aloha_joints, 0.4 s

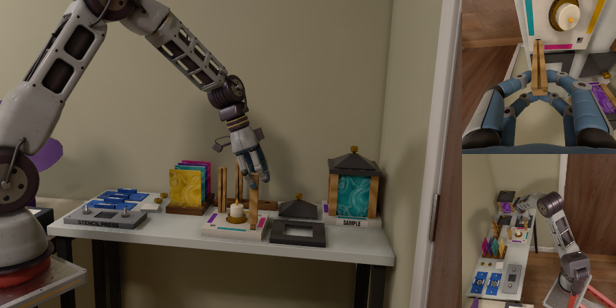R joints 20 27 103 -27 38 -22, 826 -271 164, 15 -35 -93, 93 38 0, 15, tips 18 -15 146, 18 16 146, -18 5 142, -18 -5 142. Torso joints 415. Base. Camera -138 -849 470, 80 56 -20, 57 -82 1
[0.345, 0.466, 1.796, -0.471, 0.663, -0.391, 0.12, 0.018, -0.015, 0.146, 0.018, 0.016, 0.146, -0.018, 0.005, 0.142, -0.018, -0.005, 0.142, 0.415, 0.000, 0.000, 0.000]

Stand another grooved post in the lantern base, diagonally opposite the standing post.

[0.346, 0.486, 1.810, -0.491, 0.633, -0.366, 0.00, 0.018, 0.011, 0.132, 0.018, -0.022, 0.124, -0.018, -0.021, 0.125, -0.018, 0.021, 0.125, 0.415, 0.000, 0.000, 0.000]
